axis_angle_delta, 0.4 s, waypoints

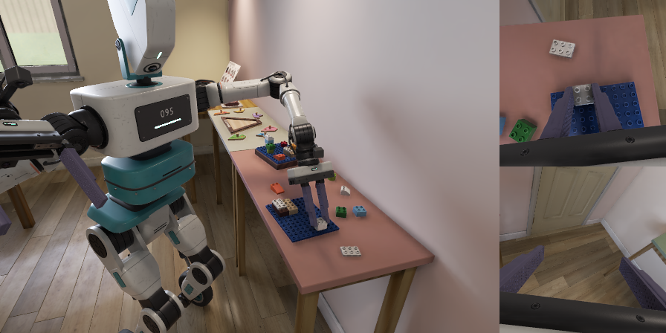R 357 -409 318, 82 -7 -56, 14 -94 31, 128. L 589 132 42, 40 -30 -86, -60 -80 0, 30. Base. Camera 775 -547 554, -48 76 -44, 85 53 0

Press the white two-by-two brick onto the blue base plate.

right position: 0.0 0.0 0.0
left position: -0.1 0.0 -0.6; rotation: 0.77 0.56 0.31 0.1; gripper: 1.8
base: 0.0 0.0 0.0
